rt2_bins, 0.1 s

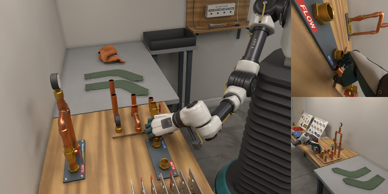R 567 -332 817, -37 -54 -76, 82 -57 0, 37, tips 15 21 124, 21 73 125, 4 74 125, -12 74 122, -27 75 109. Base. Camera 1144 163 1447, -62 -60 -52, -68 74 -4

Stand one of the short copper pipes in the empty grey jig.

0 129 128 128 130 129 130 171 128 132 128 128 124 128 128 125 128 128 123 128 128 124 128 128 128 128
